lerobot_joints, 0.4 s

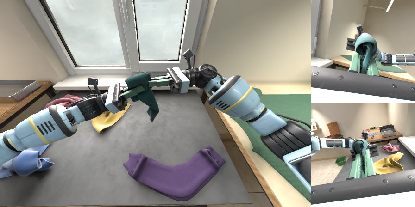R joints 102 27 -57 82 -37 58 -69, 567 15 408, -19 98 0, 98 19 -1, 8. L joints 96 47 -70 104 17 31 -122, 555 55 396, 19 -92 35, -98 -20 1, 12. Torso joints 256. Base. Head 0 43. Camera 242 0 608, 73 0 -68, 0 -100 0
{"right_j1.pos": 102.4, "right_j2.pos": 26.8, "right_j3.pos": -56.7, "right_j4.pos": 81.9, "right_j5.pos": -36.7, "right_j6.pos": 57.9, "right_j7.pos": -68.9, "right_grip.pos": 7, "left_j1.pos": 96.0, "left_j2.pos": 46.7, "left_j3.pos": -69.8, "left_j4.pos": 103.8, "left_j5.pos": 17.5, "left_j6.pos": 30.8, "left_j7.pos": -122.2, "left_grip.pos": 11, "t1.pos": 255.9, "forward.pos": 0.0, "left.pos": 0.0, "turn_left.pos": 0.0, "pan.pos": -0.1, "tilt.pos": 43.0}

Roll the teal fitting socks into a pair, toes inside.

{"right_j1.pos": 102.4, "right_j2.pos": 26.8, "right_j3.pos": -56.7, "right_j4.pos": 82.1, "right_j5.pos": -36.9, "right_j6.pos": 57.3, "right_j7.pos": -68.8, "right_grip.pos": 0, "left_j1.pos": 96.1, "left_j2.pos": 46.7, "left_j3.pos": -70.0, "left_j4.pos": 103.9, "left_j5.pos": 17.4, "left_j6.pos": 31.0, "left_j7.pos": -121.9, "left_grip.pos": 6, "t1.pos": 255.9, "forward.pos": -0.1, "left.pos": 0.0, "turn_left.pos": 0.0, "pan.pos": 0.0, "tilt.pos": 43.0}
